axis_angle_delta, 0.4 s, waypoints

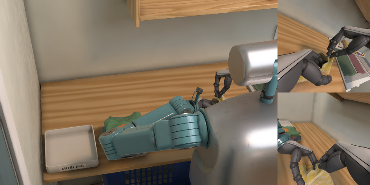R 421 -24 183, -22 32 -92, 90 42 -7, 0, tips 14 39 124, 21 47 125, 5 48 126. L 377 -22 139, -22 -92 -31, -90 7 42, 34, tips 15 -22 125, 21 -72 125, 4 -71 125. Base. Camera -742 553 1234, 75 -16 -64, -20 -98 1

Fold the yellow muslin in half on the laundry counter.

right thumb: 0.6 3.4 -1.7; index: -0.3 -2.1 -1.2; middle: 0.0 -1.2 -0.7
left position: 0.0 0.0 0.0; rotation: 0.30 -0.95 0.08 0.2; gripper: 3.4; thumb: 0.0 0.0 0.0; index: 0.0 0.0 0.1; middle: 0.0 0.0 0.0
